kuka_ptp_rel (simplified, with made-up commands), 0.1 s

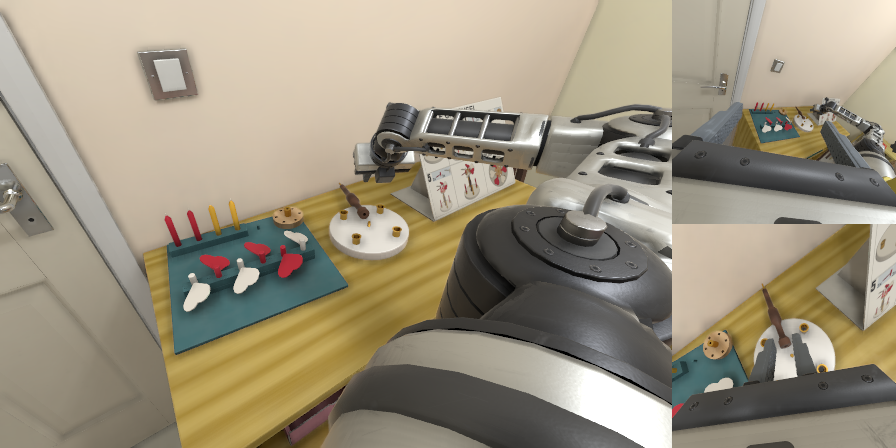R joints 90 110 -95 111 -128 62 63, 339 -634 169, 41 -52 -75, -78 -62 0, 24. L joints 62 33 12 126 -81 94 24, 344 166 500, 45 -88 -17, -86 -48 20, 110. Torso joints 416. Base. Head -58 37. Camera 87 -74 484, 43 -68 -60, -84 -54 0

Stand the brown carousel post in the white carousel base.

R: PTP_REL {A1 0.09, A2 -1.47, A3 1.68, A4 -2.74, A5 4.52, A6 2.87, A7 -3.47}
